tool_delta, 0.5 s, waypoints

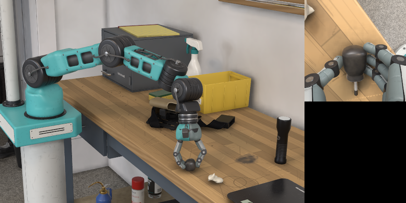R 121 646 1426, 5 97 -24, -99 8 11, 29, tips 0 -23 121, 19 19 123, 0 21 123, -19 16 123. Camera 667, 0 30 95, 100 -1 0

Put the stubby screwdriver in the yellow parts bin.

R494506409507503495485t500516495i500493498m500490498r500491497
